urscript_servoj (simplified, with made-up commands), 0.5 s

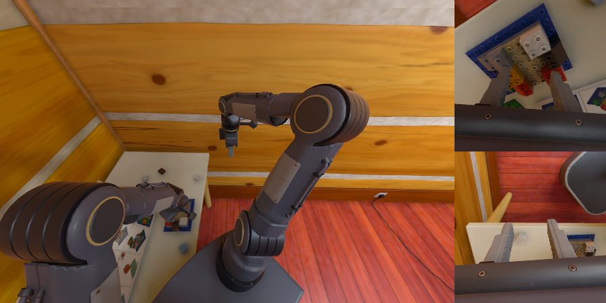R joints 40 3 22 104 -22 68 -61, 362 -380 1034, 0 0 -100, -78 63 0, 43. L joints -56 57 -16 107 -22 28 78, 375 -67 832, 18 5 -98, -23 97 0, 51. Torso joints 511. Base. Camera 31 -56 1524, 50 -46 -73, -68 -74 0
right: servoj([0.6904, 0.0603, 0.3904, 1.8153, -0.3833, 1.1895, -1.0674])
right: rq_move(155)
left: servoj([-0.9715, 0.9901, -0.2725, 1.8606, -0.3836, 0.4945, 1.3546])
left: rq_move(136)
set_torso([0.511])
set_base([0.000, 0.000, 0.0000])

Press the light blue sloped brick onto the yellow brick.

right: servoj([0.6910, 0.0605, 0.3899, 1.8158, -0.3836, 1.1882, -1.0681])
left: servoj([-0.7523, 0.8911, -0.0377, 2.0453, -0.6760, 0.4132, 0.7929])
set_base([0.000, 0.000, -0.0003])
